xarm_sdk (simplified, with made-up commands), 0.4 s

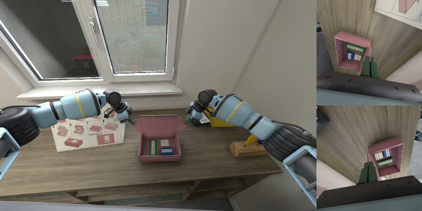R 568 -155 188, 2 35 -94, -100 6 0, 2. L 550 174 189, 6 -34 -94, 99 17 0, 2. Base. Camera 118 3 679, 78 3 -63, 3 -100 0
right.set_servo_cartesian([567.9, -155.4, 187.8, -179.9, 20.5, -93.6])
right.set_gripper_position(14)
left.set_servo_cartesian([550.0, 174.2, 189.4, 179.8, 20.3, 99.7])
left.set_gripper_position(14)
base.move(0.0, 0.0, 0.0)

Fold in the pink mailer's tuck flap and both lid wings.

right.set_servo_cartesian([555.0, -151.3, 187.7, -180.1, 20.5, -112.2])
right.set_gripper_position(1)
left.set_servo_cartesian([537.1, 168.8, 188.4, 180.0, 20.2, 118.3])
left.set_gripper_position(3)
base.move(-0.1, 0.0, 0.0)
